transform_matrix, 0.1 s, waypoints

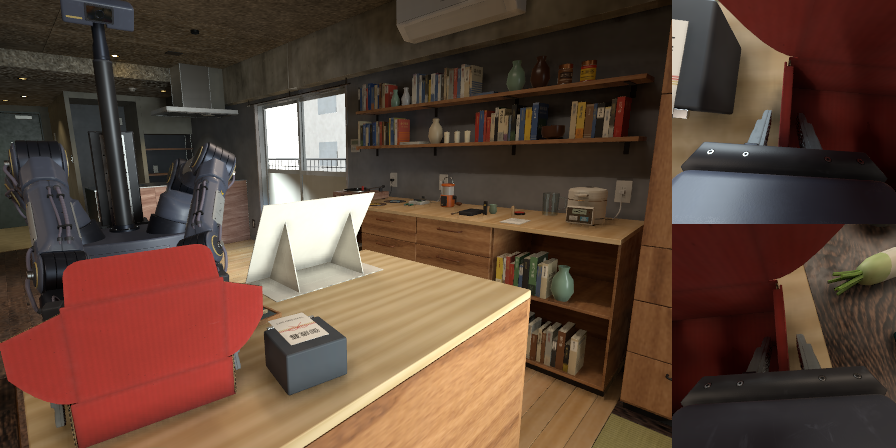R 756 -113 824, 50 0 -87, 1 -100 0, 35. L 755 106 824, 50 0 -87, 0 -100 0, 35. Base. Camera 1398 -37 1206, -84 51 -19, 52 85 -2
right matrix: 0.867 0.005 0.498 0.756 0.004 -1.000 0.004 -0.113 0.498 -0.002 -0.867 0.824; gripper: 0.035
left matrix: 0.868 0.003 0.497 0.755 0.003 -1.000 0.001 0.106 0.497 0.000 -0.868 0.824; gripper: 0.035
base: 0.000 0.000 0.000

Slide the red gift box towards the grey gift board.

right matrix: 0.867 0.011 0.499 0.755 0.010 -1.000 0.005 -0.113 0.499 0.000 -0.867 0.822
left matrix: 0.867 0.005 0.497 0.755 0.003 -1.000 0.004 0.107 0.497 -0.002 -0.867 0.822
base: 0.001 -0.001 0.000
